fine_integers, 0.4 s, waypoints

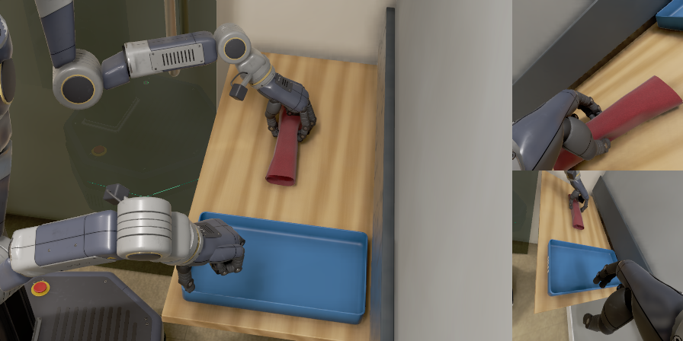R 378 -266 150, 0 0 -100, 73 68 0, 55, tips 15 12 124, 24 81 125, 7 82 125, -10 40 66, -22 39 60. L 540 185 24, 7 -1 -100, -98 18 -7, 35, tips 15 -19 125, 24 -69 126, 7 -69 126, -10 -40 66, -22 -39 60. Base. Camera 400 -909 1029, 5 70 -71, 100 -3 4
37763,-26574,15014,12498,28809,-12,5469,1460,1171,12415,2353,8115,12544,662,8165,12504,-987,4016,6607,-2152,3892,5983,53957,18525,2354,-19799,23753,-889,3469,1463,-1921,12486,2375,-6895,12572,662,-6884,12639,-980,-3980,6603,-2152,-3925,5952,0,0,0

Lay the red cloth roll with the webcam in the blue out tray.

37777,-26544,15017,12498,28809,-14,5415,1467,1178,12416,2349,8096,12545,658,8170,12500,-992,4047,6594,-2132,3903,5929,53884,18199,5979,-19705,23860,-853,2000,1477,-2148,12450,2400,-5968,12511,660,-6851,12527,-981,-3981,6616,-2099,-3931,5894,-7,-16,1
